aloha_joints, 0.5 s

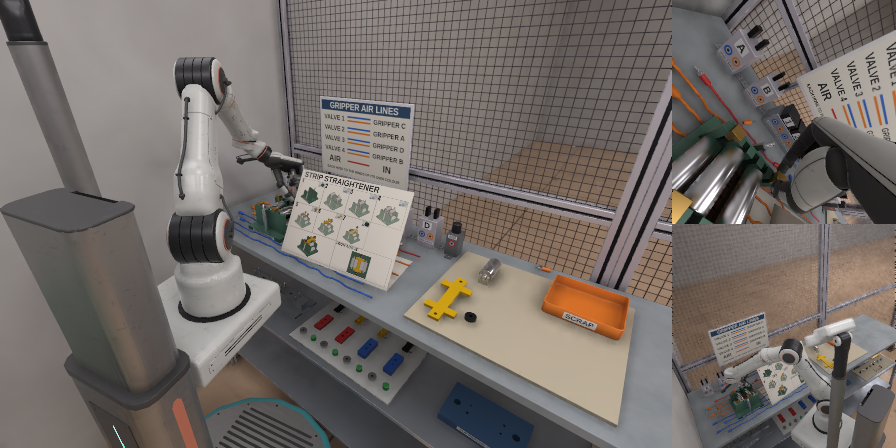R joints -27 25 101 -73 65 51, 639 117 129, -13 -43 -89, 96 -29 0, 3, tips 21 49 177, 22 82 179, 10 64 89, -14 60 80, -31 59 72. Torso joints 571. Base. Camera -408 -561 640, 80 39 -45, 43 -90 -2
[-0.476, 0.438, 1.767, -1.270, 1.131, 0.893, 0.02, 0.021, 0.049, 0.177, 0.022, 0.082, 0.179, 0.010, 0.064, 0.089, -0.014, 0.060, 0.080, -0.031, 0.059, 0.072, 0.571, 0.000, 0.000, 0.000]

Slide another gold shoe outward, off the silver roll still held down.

[-0.411, 0.355, 1.853, -1.159, 0.926, 0.977, 0.00, 0.022, 0.067, 0.171, 0.025, 0.063, 0.172, 0.009, 0.064, 0.089, -0.014, 0.060, 0.080, -0.030, 0.059, 0.072, 0.571, 0.000, 0.000, 0.000]
